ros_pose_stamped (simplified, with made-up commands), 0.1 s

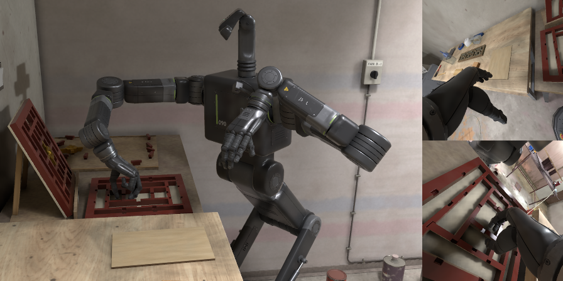R 451 -122 880, 14 1 -99, -83 54 -11, 27, tips 15 26 124, 23 70 125, 7 67 125, -10 41 60, -22 40 55. L 339 255 1081, 0 0 -100, -100 0 0, 96, tips 15 12 123, 21 -106 124, 4 -106 125, -13 -107 122, -28 -104 102. Base. Camera 1240 1021 1497, -69 -66 -30, -70 72 2
right_pose: {position: {x: 0.4511, y: -0.1219, z: 0.8804}, orientation: {x: -0.478, y: 0.876, z: -0.029, w: 0.066}}
right_gripper: {position: 0.0273}
right_thumb: {thumb_x: 0.0150, thumb_y: 0.0264, thumb_z: 0.1240}
right_index: {index_x: 0.0235, index_y: 0.0701, index_z: 0.1253}
right_middle: {middle_x: 0.0065, middle_y: 0.0673, middle_z: 0.1254}
right_ring: {ring_x: -0.0098, ring_y: 0.0414, ring_z: 0.0604}
right_little: {little_x: -0.0215, little_y: 0.0398, little_z: 0.0552}
left_pose: {position: {x: 0.3388, y: 0.2549, z: 1.0809}, orientation: {x: 0.707, y: -0.707, z: -0.001, w: 0.001}}
left_gripper: {position: 0.0960}
left_thumb: {thumb_x: 0.0150, thumb_y: 0.0120, thumb_z: 0.1231}
left_index: {index_x: 0.0211, index_y: -0.1057, index_z: 0.1242}
left_middle: {middle_x: 0.0040, middle_y: -0.1062, middle_z: 0.1253}
left_ring: {ring_x: -0.0126, ring_y: -0.1069, ring_z: 0.1215}
left_little: {little_x: -0.0282, little_y: -0.1044, little_z: 0.1022}
base: {forward: 0.0000, left: 0.0000, turn_left: 0.000}

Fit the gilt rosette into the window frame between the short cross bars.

right_pose: {position: {x: 0.4513, y: -0.1219, z: 0.8924}, orientation: {x: -0.478, y: 0.875, z: -0.029, w: 0.066}}
right_gripper: {position: 0.0265}
right_thumb: {thumb_x: 0.0150, thumb_y: 0.0264, thumb_z: 0.1241}
right_index: {index_x: 0.0235, index_y: 0.0679, index_z: 0.1252}
right_middle: {middle_x: 0.0065, middle_y: 0.0680, middle_z: 0.1258}
right_ring: {ring_x: -0.0099, ring_y: 0.0405, ring_z: 0.0635}
right_little: {little_x: -0.0215, little_y: 0.0398, little_z: 0.0572}
left_pose: {position: {x: 0.3386, y: 0.2551, z: 1.0805}, orientation: {x: 0.707, y: -0.707, z: -0.001, w: 0.000}}
base: {forward: 0.0001, left: 0.0000, turn_left: 0.000}
